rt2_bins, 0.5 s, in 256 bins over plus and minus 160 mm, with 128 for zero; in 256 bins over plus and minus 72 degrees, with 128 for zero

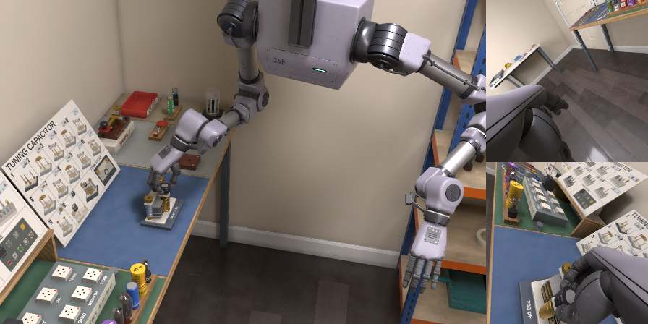R 314 -320 110, 0 0 -100, 85 -52 0, 24, tips 13 28 124, 22 65 124, 5 68 124, -12 43 56, -28 40 50. L 329 449 127, 0 0 -100, -100 0 0, 96, tips 15 12 123, 26 -105 124, 5 -106 125, -16 -106 122, -40 -102 103. Base. Camera 1492 469 1158, -76 -34 -56, -43 90 4

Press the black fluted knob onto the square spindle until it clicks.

0 128 128 128 128 128 128 157 127 108 131 130 141 130 128 142 130 128 127 130 128 128 130 128 128 128 128 128 128 0 128 128 128 128 128 128 128 128 128 128 128 128 128 128 128 128 128 128
